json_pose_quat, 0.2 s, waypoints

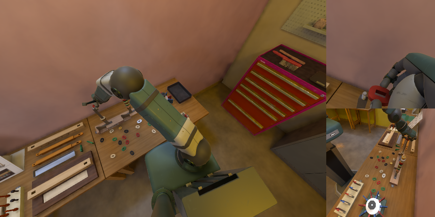R 580 450 311, -6 43 -90, 99 14 0, 13, tips 18 26 106, 18 65 108, 7 43 68. Base. Camera 5 150 978, 51 -18 -84, -33 -94 0
{"arm": {"position": [0.580, 0.450, 0.311], "rotation": [0.169, -0.639, -0.736, -0.147], "gripper": 0.013, "thumb": [0.018, 0.026, 0.106], "index": [0.018, 0.065, 0.108], "middle": [0.007, 0.043, 0.068]}, "base": [0.000, 0.000, 0.000]}

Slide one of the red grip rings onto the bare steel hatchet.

{"arm": {"position": [0.577, 0.467, 0.309], "rotation": [0.168, -0.643, -0.733, -0.148], "gripper": 0.011, "thumb": [0.017, 0.027, 0.106], "index": [0.018, 0.062, 0.107], "middle": [0.006, 0.043, 0.069]}, "base": [0.000, 0.000, -0.001]}
